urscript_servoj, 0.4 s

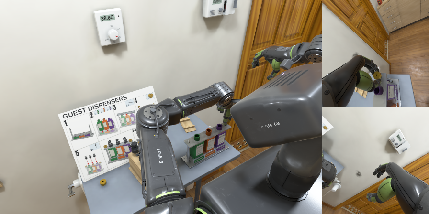R joints 139 90 -89 127 78 -86 29, 385 -401 1271, 38 -19 -90, 92 4 38, 59, tips 15 10 125, 24 83 125, 6 84 125, -10 40 65, -21 39 59. L joints 99 -14 -92 74 80 -56 35, 406 -272 1053, -1 1 -100, -50 87 1, 18, tips 16 -32 124, 24 -66 125, 6 -64 125, -10 -43 55, -22 -42 51. Torso joints 451. Base. Camera -63 295 1625, 73 -37 -58, -48 -87 -4
servoj([2.4280, 1.5775, -1.5609, 2.2127, 1.3563, -1.4995, 0.4992]) # right
rq_move(99) # right
set_thumb([0.015, 0.010, 0.125]) # right
set_index([0.024, 0.083, 0.125]) # right
set_middle([0.006, 0.084, 0.125]) # right
set_ring([-0.010, 0.040, 0.065]) # right
set_little([-0.021, 0.039, 0.059]) # right
servoj([1.7331, -0.2530, -1.6126, 1.2953, 1.3977, -0.9815, 0.6075]) # left
rq_move(207) # left
set_thumb([0.016, -0.032, 0.124]) # left
set_index([0.024, -0.066, 0.125]) # left
set_middle([0.006, -0.064, 0.125]) # left
set_ring([-0.010, -0.043, 0.055]) # left
set_little([-0.022, -0.042, 0.051]) # left
set_torso([0.451])
set_base([0.000, 0.000, 0.0000])

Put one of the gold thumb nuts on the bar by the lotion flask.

servoj([2.4287, 1.5778, -1.5603, 2.2135, 1.3568, -1.5004, 0.4996]) # right
set_index([0.024, 0.084, 0.125]) # right
set_ring([-0.010, 0.040, 0.066]) # right
set_little([-0.021, 0.039, 0.058]) # right
servoj([1.7541, -0.2534, -1.5844, 1.2867, 1.4181, -1.0063, 0.5924]) # left
rq_move(249) # left
set_thumb([0.016, -0.043, 0.121]) # left
set_index([0.023, -0.060, 0.124]) # left
set_middle([0.006, -0.060, 0.124]) # left
set_little([-0.021, -0.041, 0.051]) # left
